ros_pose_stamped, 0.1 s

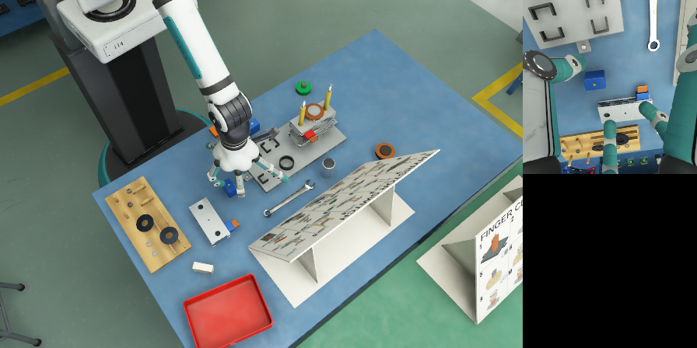R 621 -29 118, 3 0 -100, 33 -94 1, 83, tips 0 -54 147, 111 -36 130, 28 38 147, -28 39 147, -109 -36 133. Base. Camera 1035 -326 1025, -36 33 -87, 67 74 0
pose: {position: {x: 0.6210, y: -0.0295, z: 0.1180}, orientation: {x: 0.986, y: 0.168, z: 0.016, w: 0.003}}
gripper: {position: 0.0835}
thumb: {thumb_x: 0.0000, thumb_y: -0.0543, thumb_z: 0.1469}
index: {index_x: 0.1115, index_y: -0.0364, index_z: 0.1305}
middle: {middle_x: 0.0276, middle_y: 0.0384, middle_z: 0.1469}
ring: {ring_x: -0.0279, ring_y: 0.0387, ring_z: 0.1469}
little: {little_x: -0.1090, little_y: -0.0357, little_z: 0.1327}
base: {forward: 0.0000, left: 0.0000, turn_left: 0.000}

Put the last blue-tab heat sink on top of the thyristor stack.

pose: {position: {x: 0.6238, y: -0.0813, z: 0.0930}, orientation: {x: 0.998, y: 0.064, z: 0.012, w: 0.000}}
gripper: {position: 0.0786}
thumb: {thumb_x: 0.0000, thumb_y: -0.0533, thumb_z: 0.1469}
index: {index_x: 0.1132, index_y: -0.0370, index_z: 0.1294}
middle: {middle_x: 0.0266, middle_y: 0.0374, middle_z: 0.1469}
ring: {ring_x: -0.0264, ring_y: 0.0368, ring_z: 0.1469}
little: {little_x: -0.1125, little_y: -0.0369, little_z: 0.1290}
base: {forward: 0.0003, left: 0.0002, turn_left: 0.000}
